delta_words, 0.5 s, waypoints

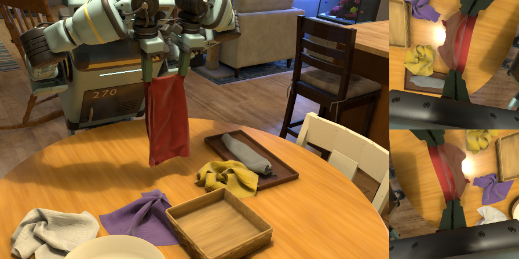R -115 376 1021, 0 99 10, 52 9 -85, 2. L -17 376 1082, -9 99 6, -50 -10 86, 2. Base. Camera 717, 2 47 88, 100 -5 0

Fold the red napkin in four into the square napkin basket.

R left 40 down 21 away 67 tipaway 12 tipleft 7 open 1 L left 39 down 20 away 67 tipaway 11 tipleft 7 open 1 B500500500
